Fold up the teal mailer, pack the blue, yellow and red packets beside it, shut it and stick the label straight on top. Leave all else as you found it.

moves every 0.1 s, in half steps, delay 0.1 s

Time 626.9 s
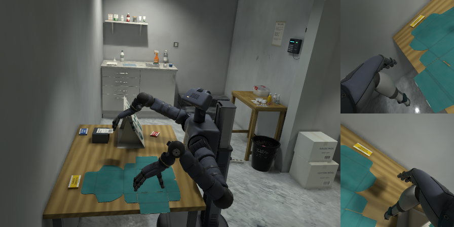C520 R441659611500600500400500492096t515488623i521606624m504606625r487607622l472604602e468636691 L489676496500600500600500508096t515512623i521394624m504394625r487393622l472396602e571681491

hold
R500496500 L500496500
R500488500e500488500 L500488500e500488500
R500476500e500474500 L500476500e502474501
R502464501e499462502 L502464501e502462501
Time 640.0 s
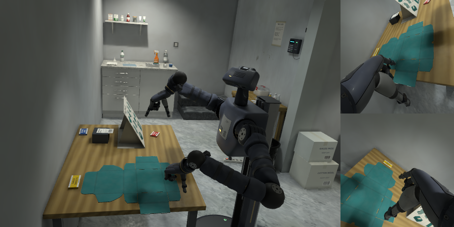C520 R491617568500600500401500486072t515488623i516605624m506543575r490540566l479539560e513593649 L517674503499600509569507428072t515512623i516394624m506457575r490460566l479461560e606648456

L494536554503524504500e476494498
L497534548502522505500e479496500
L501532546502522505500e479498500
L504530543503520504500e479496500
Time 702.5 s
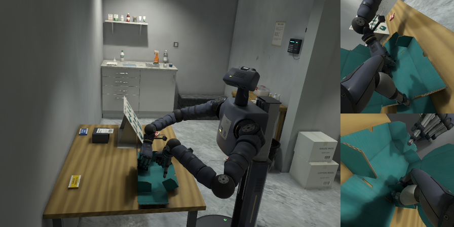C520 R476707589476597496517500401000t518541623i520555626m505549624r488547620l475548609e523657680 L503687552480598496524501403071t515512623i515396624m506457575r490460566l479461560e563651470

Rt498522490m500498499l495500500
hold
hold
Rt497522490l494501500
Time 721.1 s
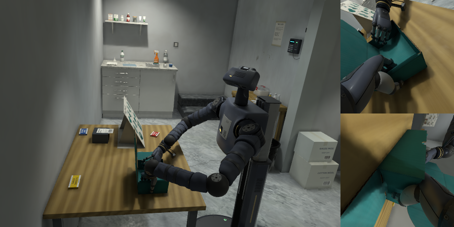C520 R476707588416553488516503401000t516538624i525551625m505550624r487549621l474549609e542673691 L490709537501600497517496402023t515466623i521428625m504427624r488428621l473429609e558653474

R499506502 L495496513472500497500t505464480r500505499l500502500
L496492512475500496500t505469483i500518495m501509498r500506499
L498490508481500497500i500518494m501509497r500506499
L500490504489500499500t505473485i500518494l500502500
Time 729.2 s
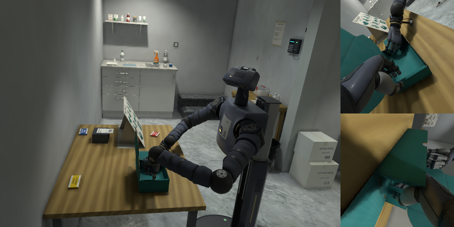C520 R476708589416553488516503401000t515539623i520553625m504550624r488548621l473549608e543674691 L491690539497600505519505402020t515471624i522436625m504435625r487434622l472431610e560646470

Ri500481491m500492495
L501502498
hold
Ri498484493m500493496r500498499
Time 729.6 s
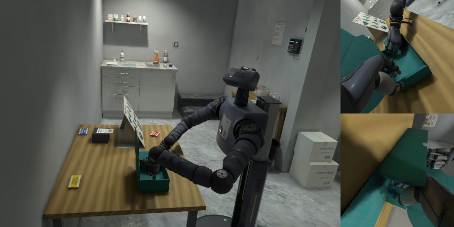C520 R476708589416553488516503401000t516539623i522553625m504550624r488548621l473549608e543674691 L492690538497600505519505402021t515471624i521435625m504435625r487434622l473432610e560646469

Rt499526488i498485494
R498502499500500496500t499515494i498492497m500496498r500499499 Lt500495500i500505500m500505500r500506500l500506500
R496502498503500481500t500501500i499499500m501500500r501500500
R493500496507498470500t500499500i498501500m501501500r500501500l500501500 Lt500495500i500505500m500505500r500506500l500506500
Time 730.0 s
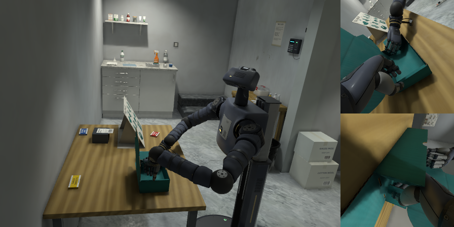C520 R476707589417554488516503401000t516539624i524553626m503550624r488548621l473549608e542673691 L492690538497600505519505402020t515471624i521436625m504435625r487435622l472433610e560646469

R493498496508500464500t500497500i500502500m500503500r500503500l500503500 Lt500495500i500505500m500505500r500506500l500506500
R495498497507500461500t500497500i500504500m500504500r500504500l499505500 L499500506t500496500i500505500m500505500r500506500l500506500
R496496495508500459500t500493500i500511500m500509500r500511500l499511500 L503500520499500497500t500496500i500505500m500505500r500506500l500506500
R503476499506500467500t499484500i500516499m500517501r500516501l499520501 L507500533496500498500t500495500i499506500m500505500r500506500l500506499
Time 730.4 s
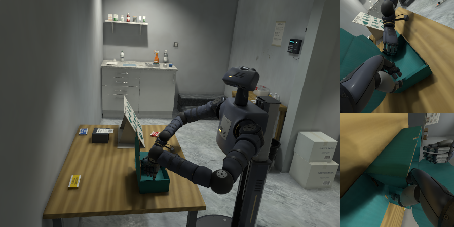C520 R476708588433574491517504401004t516535624i522555626m504553624r488551621l473552608e532663689 L492690539497600505519505402007t515464624i522443626m504442625r487443622l472441610e560646469

R520438509502500483500t499478500i499521499m500522501r500525501l501521502 L507500538496500498500t500495500i499506500m500505500
R531412528502500492500t499474500i499524499m500523501r500527501l499526501 L507500538496498498500t500495500m500504500
R526410548500500491500t500474500i499526500m500524501r500529500l500527497 L510498537496498498500t501491497i500506498m500503499
R517422566501498485500t501477500i499525500m500528501r500525501l499525493 L508500536496500498500t503477490i499514494m501507497
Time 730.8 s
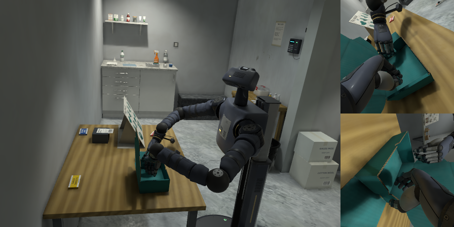C520 R479697590445584494517504402047t515514624i522578625m504575625r488576622l472576611e528654690 L493690546499600502519503402000t515460625i521448626m504448626r487449622l472447609e557646472

R508434583500498479500t500473494i500526495m500531496r500521498l500522490 L506500535496500498500t503474488i499515493m501507496e482494513
R502440594500498475500t500477492i500525489m500525492r500526491l500523484 L506518531t503479490i499513494m501506497e486500513
R500442598501498473500t500475486i500526483m500524486r500529484l499523482 L503552515t502489496i499508497m500503499
R497458596501504473500t499481486i500518486m500520485 L503582504t500499499i497502499m499500500
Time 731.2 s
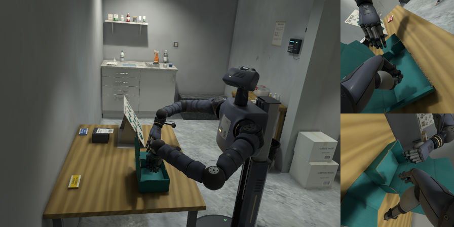C520 R482683607457590493519502402096t515483621i521611622m504610623r488606620l471607601e533644702 L494691553500600500519500402000t515454623i524450625m504450625r487449622l472447609e553646475

R490496592500516475500t499489491i500511490r500511492 L501592498t500501500i498502499
R482530593500526475500t500495494m500507495r500506495l499505495 L498582499
R482544593500530475500r500503497l499504495 L500564500
R484544594500532475500l499503496 L500542500
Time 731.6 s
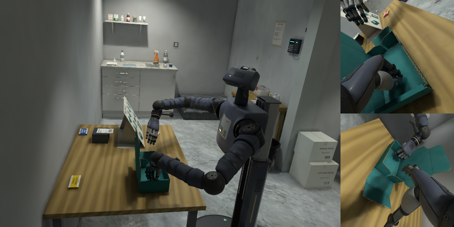C520 R481680627474597496510498400096t515464608i521629608m504630608r488629607l470622587e541639710 L495709553501600500520500402000t514457623i522448626m503450625r487449622l472447609e555654477

R483542591502532476500 L501522498i500501500m501501500
R480546589502530476500 Lt502484493i499508497m501504498
R478550588502528476500 Lt504469484i498517492m501508496
R482562576501522480500e512504507 Lt506460475i497522488m501511494
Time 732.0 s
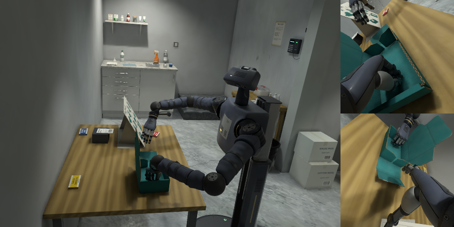C520 R479690646492600500486498401096t515463606i521629607m504630608r488631604l470624585e548639715 L494711554499600501520501402000t514457623i522450625m504451625r487449622l472447609e555655478

R489582551500512491500e503514499
R491582525e498520495
R496548507 Lt508465478i498522489
R497514501 Lt508467479i498520489m501510494
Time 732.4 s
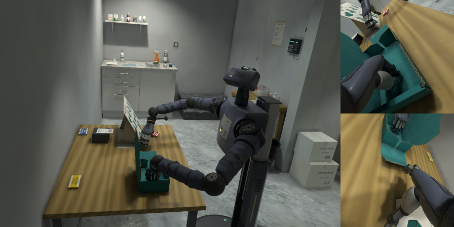C520 R477705658500600500476500403096t515463606i521629607m504630608r488631604l470624585e549642715 L494711554500600501520501402000t513452622i521451625m504451625r487449622l472447609e555656478

Lt507470483i498518491m501509495
R496500498 Lt506475486i498515492m500508496
Lt506470482i498518491m498509495
Lt504477487i498513494m498507497
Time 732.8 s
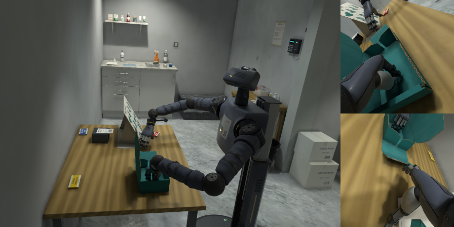C520 R477707659500600500476500403096t515463606i521629607m504630608r488631604l470624585e549642715 L494711554499600501520501402000t514453622i521451625m506450625r487449622l472447609e555656478

R496498498 Lt503485491i500509496m500504498
R495498497 Lt503495497i501503499m501501500
Lt502500498i501500500m500499501
Lt500504501i500496502m500498502
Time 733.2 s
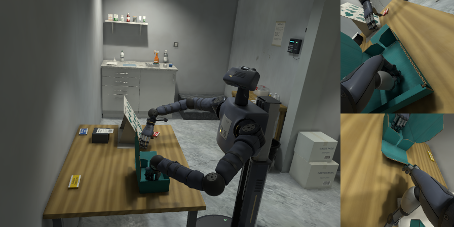C520 R477706659500600500476500403096t515463606i521629607m504630608r488631604l470624585e549642715 L494712554499600501520501402000t513452621i523453624m503451624r487449622l472447609e555656478

Lt500503500
R497504496
R496520486501498498500 Lm499498502
R495538475499496497500
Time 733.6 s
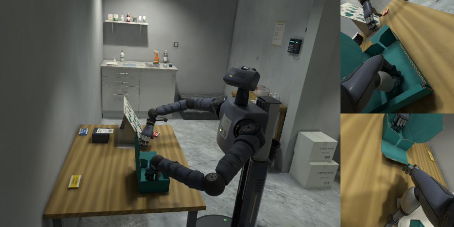C520 R476706658500600500476500403096t515463606i521629607m504630608r488631604l470624585e549642714 L494711554499600501520501402000t513456621i523453625m503450625r487449622l472447609e555656478

R497542471 Lt500501500i501496501
R501536473500498500500
R498524470502490501500
R494512460500482500500
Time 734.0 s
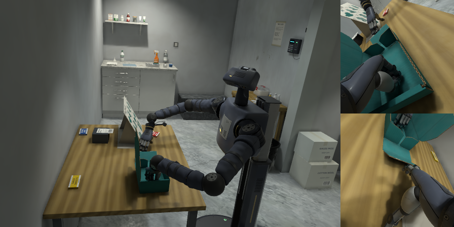C520 R476714653501600500478500402096t515463606i521629607m504630608r488631604l470624585e546647711 L494712554499600501519501402000t512456621i523453624m503451624r487449622l472447609e555656478

R491504457500480500500
R494498460500480500500
R496488469500484500500
R496478478500490500500 Lt499501500i502495502
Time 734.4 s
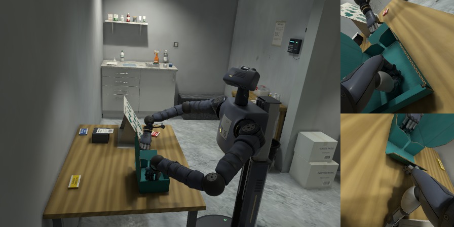C520 R476715645501600500492500400096t515463606i521629607m504630608r488631604l470624585e541650706 L494712554499600501519501402000t512456621i523453624m503451624r487449622l472447609e555656478

R494468481500492500500
R494464481500492500500
R495464479500490500500m500501499
R494464477501488498500e482482491
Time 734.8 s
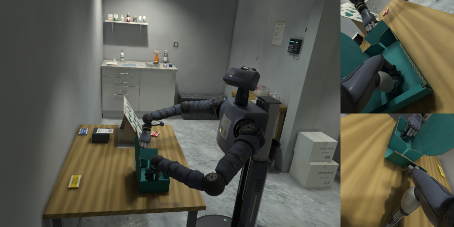C520 R475709641500600500499500400096t515463606i521629607m504630609r488631604l470624585e538649705 L494711554499600501520501402000t512457621i523453624m503451624r487449622l472447609e555656478

R494464472501488498500e478484486 Lm499496502
R495464468500486500500 Lt500501500
R495464463500482500500
R492466460500482500500
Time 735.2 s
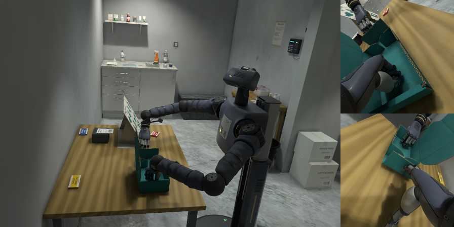C520 R474701636501600500508500400096t515463606i521629607m504629609r488631604l470624585e534646702 L494711554499600501520501402000t512457621i523453624m503451624r487449622l472447609e555656478

R494478469500488500500m501502499
Ri500502499
hold
Ri500503498
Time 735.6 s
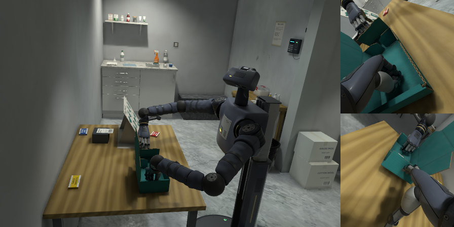C520 R474696630500600500517500401096t515463606i521628608m504630608r488631604l470624585e530645698 L494711554499600501520501402000t512457621i523453625m503451624r487449622l472447609e555656478

R499502497t500503503i500498502m500497503r500497503l501496504
R500496479490496497500t500511509i500489509m500488510r500488510l502489511
R499490459478490495500t500512510i500488510m500488510l502488511
R502490449472492494500t500510508i500488509m500488509r500488509l501488510
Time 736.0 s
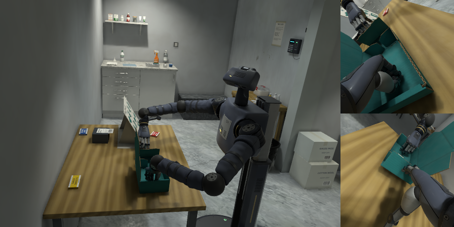C520 R474696629501600497518497402096t515466609i521625611m504627611r488627608l471618591e530646697 L494711554499600501520501402000t512457621i523453625m503451624r487449622l472447609e555656478

R505490448470496493500t500507504i500488508m500488508r500488508l500489508
R508492452470500493500t500505503i500488507m500489507r500488507l500487507
R508496452468500492500t500505502i500486505m500489504r500487505
R508500455468500492500t500505503i500486503m500490502r500487502l500495503 Lm499497502
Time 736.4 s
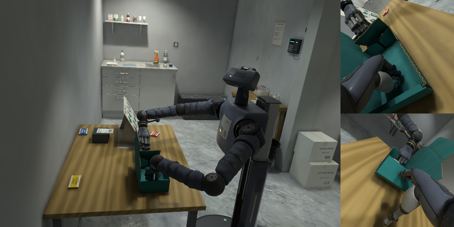C520 R475693618506597476521475405096t515478618i521610623m504608624r488611619l472602604e529651694 L494711554499600501520501402000t512457621i523453625m503451624r487449622l472447609e555656478

R508504455468500492500t500508504m500488500r500489501l500500501e505530487
R507510456467500494500t500510504i500495500m500495500r500489500l500497502
R506514458469500495500t500512504i500496500m500495500r500495500l500498501
R506516460474500493500t500511502i500496500r500495500l500497501
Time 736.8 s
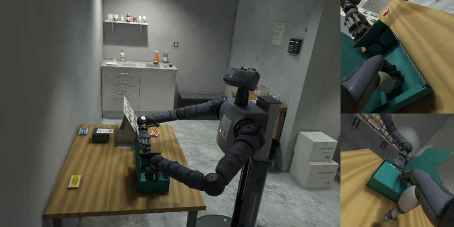C520 R478693607511588453519452415093t515486622i521595626m504594625r488596622l472596607e530658691 L494711554499600501520501402000t512457621i523453625m502451624r487449622l472447609e555656478

R505512464480500494500t500508501r500498500
R503508477488500496500t500506500
Rt500505500
Rt500501500m500499500
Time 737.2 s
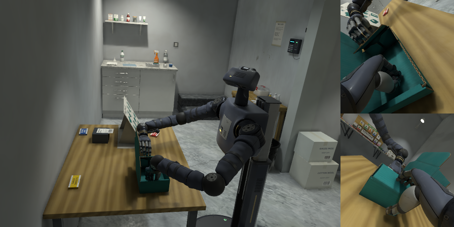C520 R479695600514579440517439423078t515498625i521591626m504591625r488592622l472593608e531664687 L494711554499600501520501402000t512457621i523453625m502451624r487449622l472447609e555656478

Rt500508501i500495500m500497500
Rt500516501i500491500m500495500
Rt500518500i500491500m500495500
Rt500496499i500504500m500501500 Lm500497502
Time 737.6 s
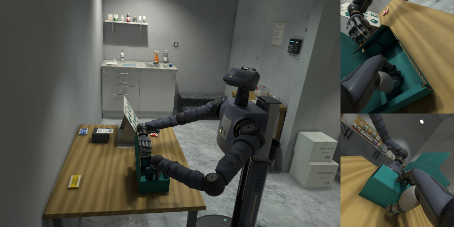C520 R479694600514579440517438423067t515506625i521587626m504590625r488592622l472593608e531664686 L494711554499600501520501402000t512457621i523453625m502451624r487449622l472447609e555656478

Ri500508500m500504500
Ri500509499
Ri500503499m500503500
hold
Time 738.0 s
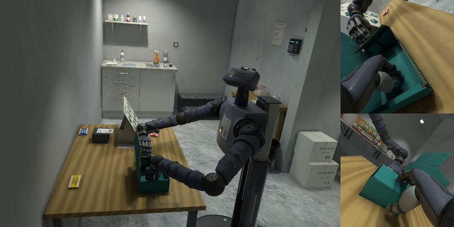C520 R479695600514579440517438423073t515504624i521592626m504591625r488592622l472593608e531664686 L494711554499600501520501402000t512457621i523453625m503450624r487449622l472447609e555656478

Ri500499500
Rm500501501
Rm500500501
R498504495t500506500i500492500m500494500r500494500l500489502
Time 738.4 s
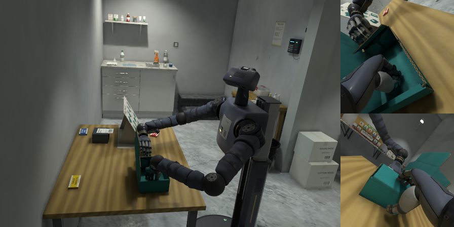C520 R479695600514579440517438423075t515503624i521592625m504593625r488592622l472593608e531664686 L494711554499600501520501402000t512457621i523453625m503450624r487449622l472447609e555656478

R502506483t500512500i500486500m500488500r500488500l500483502
R505508473504500502500t500512500i500487500m500488500r500488500l500485501 L505522496497500496500
R505508469512500504500t500511500i500488500m500488500r500488500l500491500
R504508471522500505500t500510500i500495500m500488500r500493500 Li501496502
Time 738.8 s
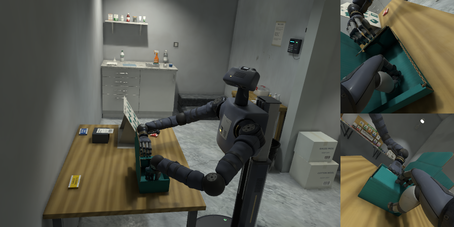C520 R480695597514579440517439423055t515512624i521580625m504584625r488582622l472578609e531665686 L494711554499600501520501402000t512457621i523453625m503450624r487449622l472447609e555656478

R504508471531500505500i500495500m500493500r500495500l500498500e477466497
R502512474535500507500t500502500i500502500m500501500r500496500
R501514480536500508500i500500501m500499500r500495500l500498500
R500518487537500506500t500505499i500497500m500497500l500498500
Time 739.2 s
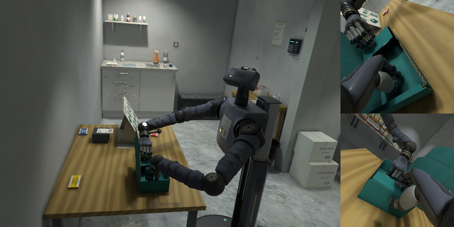C520 R481697592510590457520456412040t516520624i521574625m504576625r488574622l472574609e527659684 L494712554499600501520501402000t512457621i523453625m503450624r487449622l472447609e555656478

R498522490537500506500
R498524495536500508500t500508499i500496499l500498500
R497524496530500507500t500507499i500497500m500498500l500498500
R497526496522500505500m500498500r500499500l500497500
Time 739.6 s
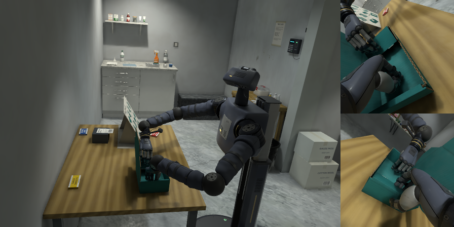C520 R481701592504598483521483404036t515522624i521572625m504573625r488570622l472572609e522653681 L494712554499600501520501402000t512457621i523453625m503450624r487449622l472447609e555656478

R499528497514500503500t501506499i500497500m500497499 Lm500498502
R498524499t501508499i500496499m500497499l500498500
R498514499503500499500t501509499i500496499m500497499r500499500
Rt501510498i500496499l500499500
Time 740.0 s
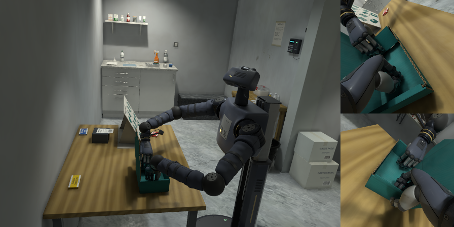C520 R481705592502600495522495402031t515524624i521570625m504571625r488569622l472569609e520652679 L494712554499600501520501402000t512457621i523453625m503450624r487449622l472447609e555656478

Rm500498500r500499500l500498500 Lt499500500
Rt500505499i500498500
R499504497t501510498i500496500m500498500r500499500
R498506499t501513497i500494499m500497499r500498500
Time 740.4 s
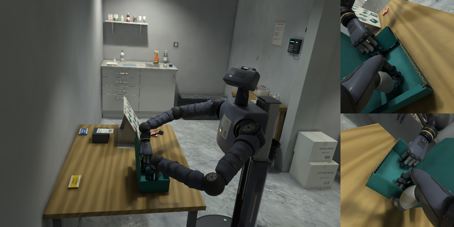C520 R481706592502600496521496402028t516526624i521568625m504569625r488568621l472567609e520652678 L494712554499600501520501402000t512458621i523453624m503451624r487449622l472447609e555656478

R496510503t501515496i500493498m500496499 Lm499498502
R495512504t501516496i500492498m500496499r500498500l500499500e501498503
R495514504t501515496i500492498m500495499r500497499
R496516507t501515496i500491498
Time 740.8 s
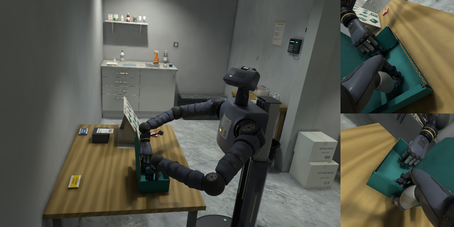C520 R481707593501600496522495402022t516530623i521567625m504568624r488567622l472567609e520651679 L494712554499600501520501402000t512458621i523453624m503451624r487449622l472447609e555656478

R496518507t501515496i499490498m501494499r500497499l501499500
R495518504t501515496i499489497m501494498
R496516503t501514496i499489497m500494498r500497499l500498500
Rt501515495i500489497m500494498l500498500 Lt500501500i502494502
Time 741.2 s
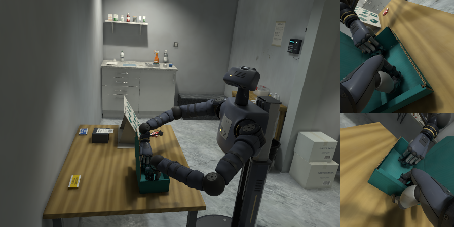C520 R480708594501600495522495402015t516534622i521564624m504565624r488565621l473566609e520652679 L494712554499600501520501402000t512458621i523453624m503451624r487449622l472447609e555656478

Rt502516495i500489497r500498500
Rt502517495i500489497m500494499r500498500l500499500
Rt502518494i499488497r500498500l500499500
Rt502519493i499487496m500493498r500497499l500498500
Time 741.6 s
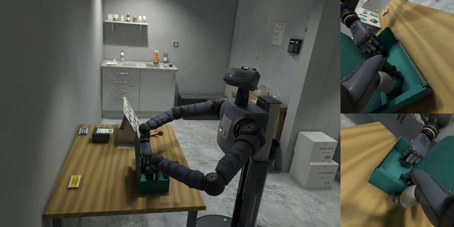C520 R480708594501600495522495402012t516536622i521563624m504563624r488563621l472564609e520652679 L494712554499600501520501402000t512458621i523453624m503451624r487449622l472447609e555656478

Rt502521492i499486495m501492497r500497499l500498500
hold
Rt503523491i499485495m500492497r500497499l500499500
Li501495502
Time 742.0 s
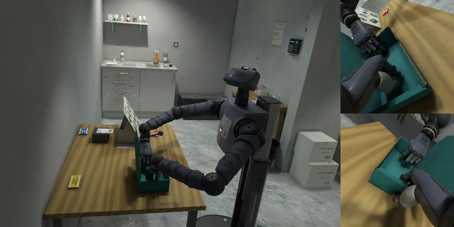C520 R480708594501600496522495402010t516536622i521561624m505562624r488562620l472562609e520652679 L494712554499600501520501402000t512458621i523453624m503451624r487449622l472447609e555656478

Rt503524490i499484495m500492497
Rt503525489i500484494m501492497
hold
Rt503526488i500484493m500492496r500497500
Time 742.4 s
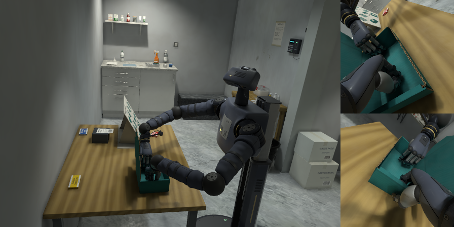C520 R480708595501600496522496402008t516537622i521560625m504561624r488561620l472561609e520652679 L494712554499600501520501402000t512458621i523453625m503451624r487449622l472447609e555656478

Rt503527488i499483493m500491496
Lt499500500
Rt504528486i499483492r501496499
hold
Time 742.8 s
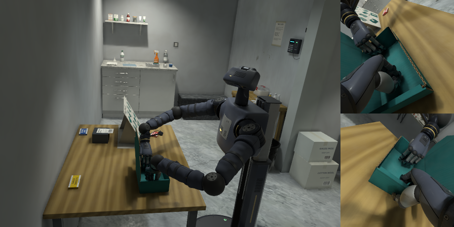C520 R480708595501600496522496402007t516538622i521560624m504560624r487561621l472561609e520652679 L494712554499600501520501402000t512458621i523453625m503451624r487449622l472447609e555656478

R500510496496500503500t504529485i499482491m501490495r501495498
R503506495492500516500
R505504496485502528500
R505504496482502534500
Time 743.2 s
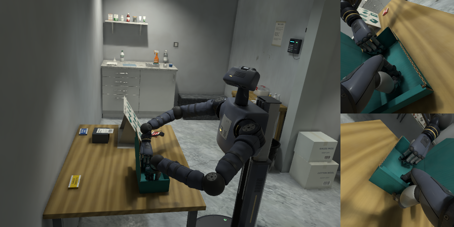C520 R480708595493600493522494403006t515539622i520559624m505560624r488560621l472561609e522652682 L494712554499600501520501402000t512458621i523453625m503451624r487449622l472447609e555656478

R505504496481504535500
R503506495481504535500
R503506495481504535500
R503506495481506535500
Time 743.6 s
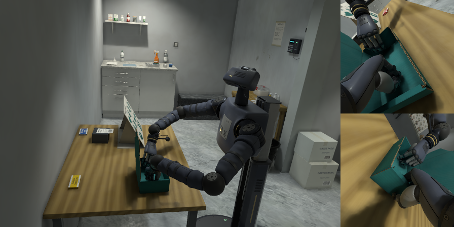C520 R481708595469593481522488403006t515538622i520558623m505559624r488560621l472562609e529655691 L494712554499600501520501402000t512458621i523453625m503451624r487449622l472447609e555656478

R503506495481506535500t505529485i500483493l501497499 Li501496501
R502506496481506535500
R500510496482508534500
R500520496485506528500
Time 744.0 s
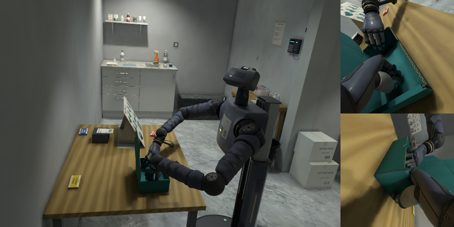C520 R481709595446580473522482404005t514538622i519557623m505559623r488561621l472563609e536658698 L494712554499600501520501402000t512458621i523453624m503451624r487449622l472447609e555656478

R498530495491504520500t506530485i502486494r500494498
R497540496500502513500t506534481m499494497r500497499
R499548497504500509500r500497499l500497499
R499550497
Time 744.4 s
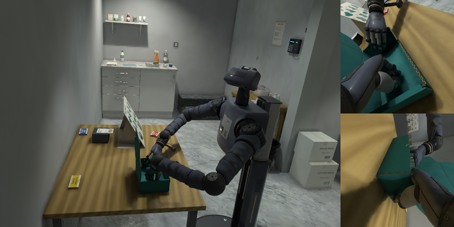C520 R481709595437573473520481404004t515537622i522554622m504557623r488560621l473563609e541662699 L494711554499600500520501402000t512458621i523452624m503451624r487449622l472447609e555656478

Li500497501
Rt507533482
hold
R497546496t505523490i499492496m501497498r500498499l500498500
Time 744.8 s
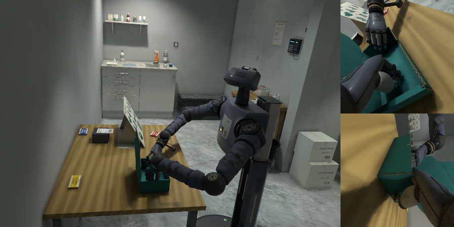C520 R481709595438574474520483403004t513538621i522555622m504558623r488560621l472563609e540663698 L494712554499600500520501402000t512458621i522452624m503451624r487449622l472447609e555656478

Rt501506498i500498499m500499499r500499500l500499500
R497548496t500499500i500501500m500501500r500501500l500501500
R497550496t500498500i500503500m499503500r500503500l500503500 Li501498501
R497550501t501499500r500504500
